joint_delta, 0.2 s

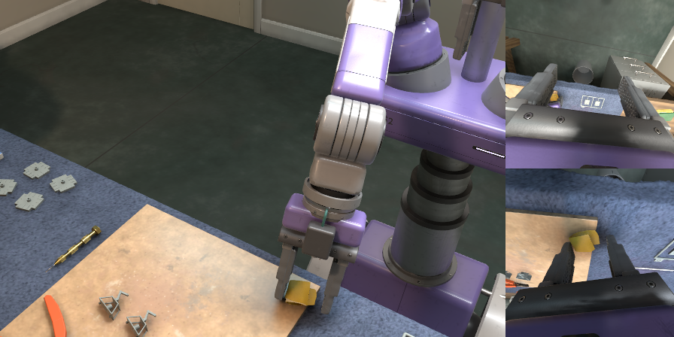R joints -21 66 -15 50 -14 50 5, 680 -33 928, 36 0 -93, -26 96 -10, 50. L joints -32 15 -5 87 -16 87 29, 400 83 1171, 0 0 -100, 0 100 0, 94. Torso joints 195. Camera 1093 144 1493, -66 -41 -63, -53 85 0

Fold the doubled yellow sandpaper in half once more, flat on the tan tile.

R471508465510471495526492 L500501500499500500500500
